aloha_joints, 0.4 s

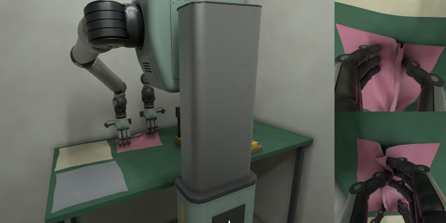R joints 79 5 -114 63 -63 2 -29, 561 -41 52, -2 0 -100, -100 0 2, 0, tips 0 -6 143, 23 1 144, 0 10 147, -23 -1 144. L joints 81 12 -125 67 -53 5 -32, 567 124 18, -1 1 -100, 100 -1 -1, 37, tips 0 30 145, 23 -24 146, 0 -25 147, -23 -25 147. Torso joints 853. Base. Camera -556 349 490, 88 -40 -26, -42 -91 -3
[1.409, 0.217, -2.178, 1.167, -0.927, 0.093, -0.554, 0.29, 0.000, 0.030, 0.145, 0.023, -0.024, 0.146, 0.000, -0.025, 0.147, -0.023, -0.025, 0.147, 1.382, 0.095, -1.996, 1.108, -1.098, 0.034, -0.508, 0.00, 0.000, -0.006, 0.143, 0.023, 0.001, 0.144, 0.000, 0.010, 0.147, -0.023, -0.001, 0.144, 0.853, 0.000, 0.000, 0.000]

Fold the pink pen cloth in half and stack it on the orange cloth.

[1.405, 0.212, -2.180, 1.160, -0.929, 0.097, -0.557, 0.12, 0.000, 0.013, 0.141, 0.023, -0.015, 0.144, 0.000, -0.015, 0.145, -0.023, -0.015, 0.145, 1.382, 0.096, -1.995, 1.110, -1.099, 0.034, -0.507, 0.00, 0.000, 0.002, 0.138, 0.023, 0.001, 0.144, 0.000, -0.001, 0.143, -0.023, -0.002, 0.144, 0.853, 0.000, 0.000, 0.000]
